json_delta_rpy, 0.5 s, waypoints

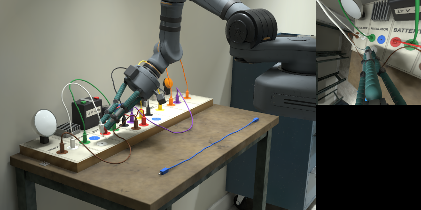R 605 148 90, 38 63 -68, 72 -66 -21, 14. Base. Camera -179 1340 585, 44 -85 -29, -89 -46 1

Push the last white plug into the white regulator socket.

{"arm": {"position": {"x": -1.9, "y": -1.7, "z": -18.1}, "rotation": {"roll": 4.8, "pitch": -6.6, "yaw": -2.4}, "grip": 0.00}, "base": {"forward": 0.0, "left": -0.1, "turn_left": 0.0}}
